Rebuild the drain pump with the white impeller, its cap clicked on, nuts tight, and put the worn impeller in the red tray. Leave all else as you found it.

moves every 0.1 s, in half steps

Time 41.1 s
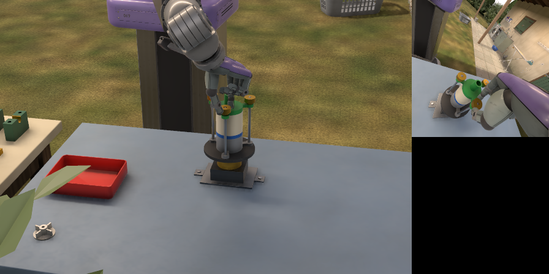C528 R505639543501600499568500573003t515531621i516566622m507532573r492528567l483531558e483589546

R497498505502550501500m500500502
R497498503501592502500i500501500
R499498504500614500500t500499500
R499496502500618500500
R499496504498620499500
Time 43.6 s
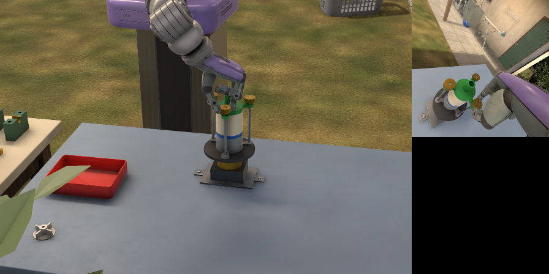C528 R504639543500600499595500531001t515533621i516565622m507532573r492528567l483530558e475589557

R499496504502388501500m500500497r500500496
R499496504504426501500
hold
hold
hold
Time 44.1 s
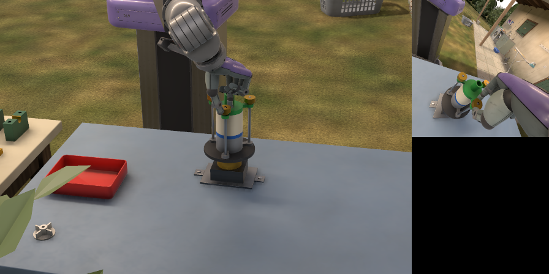C528 R505639543500600500566499575001t515533621i516565622m507532570r492528565l483531556e484589545

R499498504499506502500t501510497i501491498r500500499
R499498504499518502500t501500500i500501500r500500501
R499498504500556500500t500499500r499500500
R497498503500592500500i500501500r500500499
R497498505500614500500t501500500r500500499
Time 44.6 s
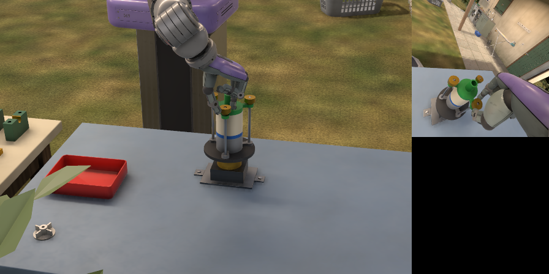C528 R504639543500600500592500539005t514530622i515568623m507532570r492528565l483531557e478589552

R499498504500620500500t501500500i500501500
R499496504498620499500t501499499i500502500
R499498504498618499500i500501500
R499498504498620499500
R499498504498622501500t500499501i499503501m499504516r499503513l499501514
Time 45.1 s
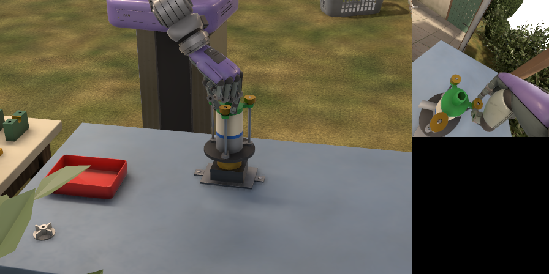C528 R504640544500600501579501439007t515529621i515569623m507532571r492528565l483531557e475589579

R499496504498620501500t500498501i499499500
R499496502498610501500i500498500
R500496500496576501500i500494499r500501503
R500496500496538501500i500497500
Ri500498500
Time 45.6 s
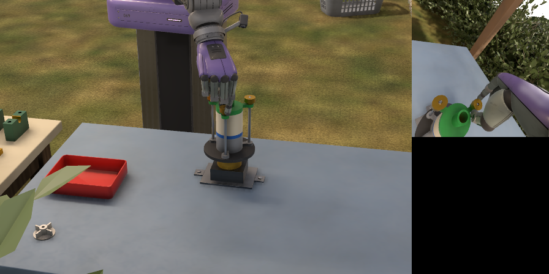C528 R505639544500600500525500403009t515527622i515566623m506536586r491531578l482532570e486589594

R497498503500498500500
R497498503500488500500t500501500
R498498501500478500500t501507498i501495499r500500498l501500500
R498498501500444500500t502514496i502487497m500499496r500499496l501499497
R499498502500406500500t502520493i503480495m500498496l502499496
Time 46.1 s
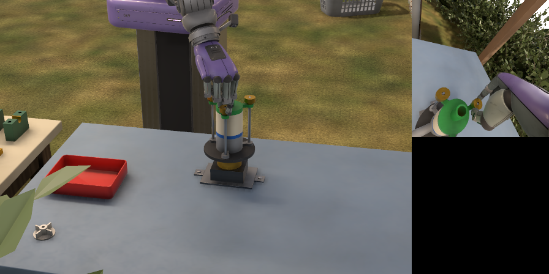C528 R504639544500600501543501410005t515531621i515566623m506536586r491531577l482532569e483589592

R499498502500386500500i504479494m500498496r500499496
R499498502501382498500m500498496r500499496l502500496
R499496502501380498500i503479494m500499496r500499496l501499496
R498496501501380498500m500499496r500499496l501499496
R497498503501380498500t504518493m500499496r500499496l501499496
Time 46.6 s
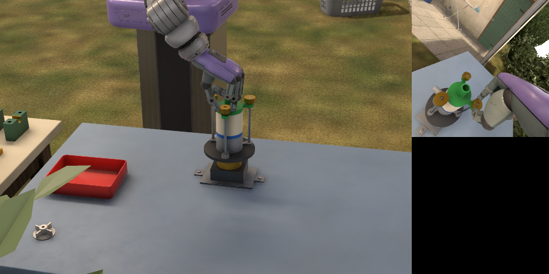C528 R505639544500600499600500501002t514531621i515564622m506533578r492529572l484530562e473589568

R498498501502382499500m500499496r500499496
R498498501502384501500m500499496r500499496l500500498
R499496502502390501500t503513495i502485496
R499496504502434501500t501504499i501495499m500500501r500501500
R497496503502488501500t499500500i500501500m500501503r500501502l500500501
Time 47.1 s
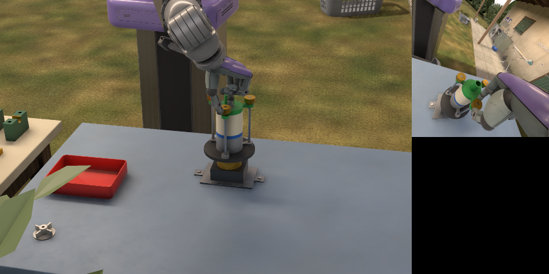C528 R505639544500600500569500573003t515530621i515565622m507532575r492529569l483530559e483589546

R497498503499550502500t499500500
R497498503499592502500t500499500m500500501r500500501
R499498504500614500500i500501500
R499496502501622498500t500497500i500502500
R499496502499622498500i500502500
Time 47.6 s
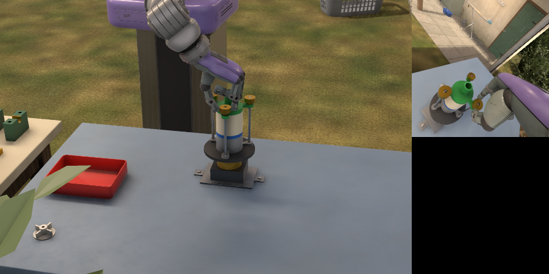C528 R504639544499600501600501498007t514528621i515568623m507533577r492529570l483530560e474589562

R498496501498622499500
R499498502498622499500t501497500m500501503r500501503l500501505
R499498502496620499500t501501500i499502500m500504510r499502508l499502511
R499496502496622501500t501504501i500498500
R499494502496612501500i500498500
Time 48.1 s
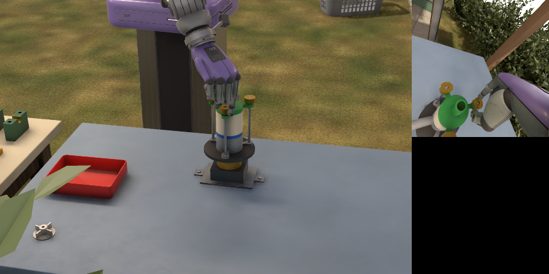C528 R504640544500600502548502413009t515529622i515569623m507536586r491531578l482531569e480589588

R500494500496578499500t500504500
R500494500496538499500t500503500i500498500l500501501
R499496502498510501500t501507497i501495499m500499499r500500498l500501500
R499498502498498501500t502514495i502489498m500498496r501499496l501500497
R499498502498490499500t502510497i501493499l502499496
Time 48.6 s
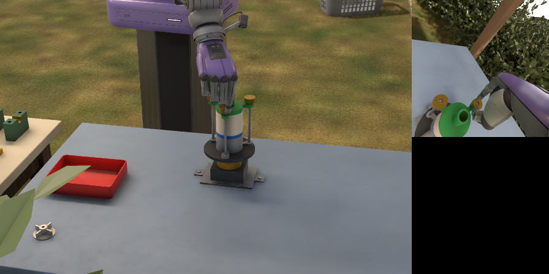C528 R504639544500600500527500404005t514531622i516566623m507535585r491531577l482532568e487589594

R499496502501478498500i501493499m500498496r500499496
R499498502500442500500t502510497i501492498m500498496r500499496l501499496
R498498499500406500500t502511497i501490498m500498496r500499496l501499496
R498496499501386498500t501510497m500499496r500499496l501499496
R498496499501382498500t499512496i501489498m500499496r500499496l501500496
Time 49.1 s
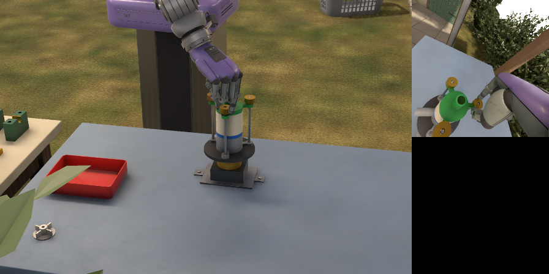C528 R504639544499600500575501434002t516532622i515566622m507533580r492530572l484530563e477589584

R500496500501382498500t499514495i502487497m500499496r500499496
R499496502501380498500t499516494i502485496m500499496r500499496l500500497
R498496501501380498500t500518493i503483496m500499496r500499496l500500498
R498496501502380499500t501520492i503481495m500499496r500499496l500500498
R499496502502380501500t501520492m500500497r500500496
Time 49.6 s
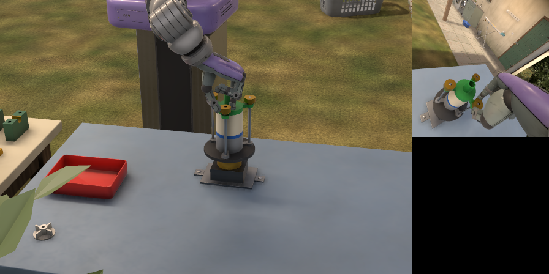C528 R504639544500600499591500541001t516532622i515565623m507531573r492528567l483530557e475589557

R499496502502388501500m500500497l500501499
R499496502502428501500m500501498
R499496502504470501500
Rm500501499r500501498
Rt500517494i503484496m500500499
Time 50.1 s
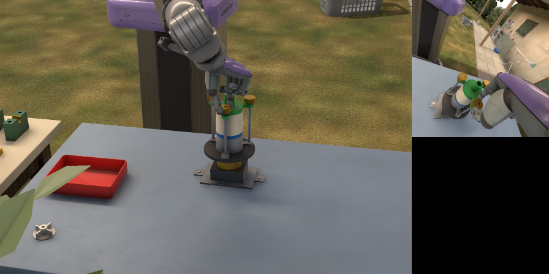C528 R504639544500600500566500575002t516532622i515565622m507533570r492529565l483531556e484589545

Rt499510497i502491498r500500498
R499496504500504500500t499505498i500495499r500500499
R499496504500508500500t501500500i499500500m500500501r500500501
R499498504498534499500t501500500
R499498502498576499500t501500500i500501500
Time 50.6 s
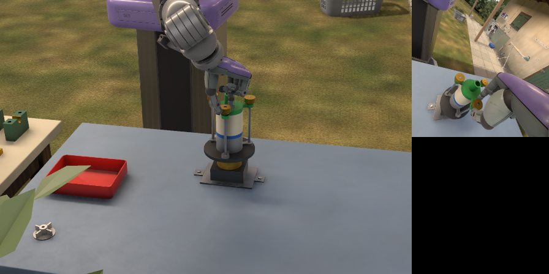C528 R505639544500600500578500563005t515530622i515567623m507532571r492529565l483531556e482589547

R497498503500606500500
R499496504500616500500t500500499i500501500
R499496504498618499500t500498499i500503500r500500499
R499498504498620499500
R499498504498620499500i500501500
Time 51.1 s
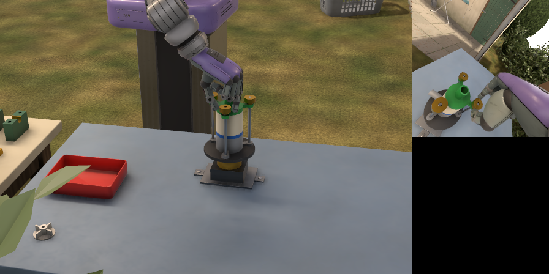C528 R505639544500600501594501467008t515528621i515570623m507533571r492529565l483531557e473589571

R499498502498620499500t500496500m500501503r500500503l500499504
R498496501498620501500t500502501i500499500m499504516r499502513l499501514
R499496504498620501500t500504501i500497500
R499496502496594501500t500504500
R499496502496554501500t500504500i500497500
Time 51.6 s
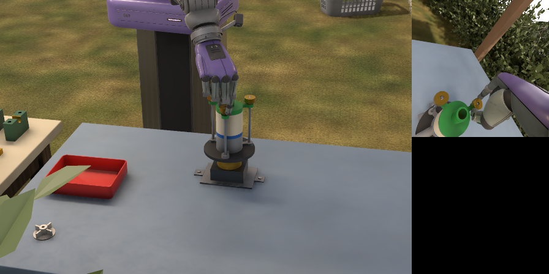C528 R504639544500600501530501404007t515529622i515567623m506536586r491531578l482532570e485589593

Rt500503499i500497500
Rt501511496i501490498m500499497r500500497l501500499
R499498502498494499500t502518493i503482496m500498496r500499496l501499496
R499498502498486499500t502520492i503480495m500498496r500499496l502499496
R499498502500460500500t502520492m501498496r500499496l502499496
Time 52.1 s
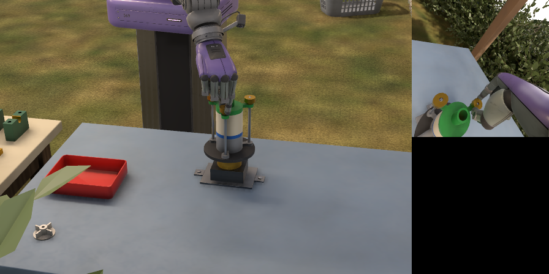C528 R504639544500600500530500404003t515532621i516565623m506535583r491530575l483531567e486589594

R499498502502424501500i503480494m501498496r500499496l502500496
R498498501500394500500m500499496r500499496l501499496
R498496501501384498500m500499496r500499496l501499496
R499496502501380498500m500499496r500499496l500499496
R499496502501382498500m500499496r500499496
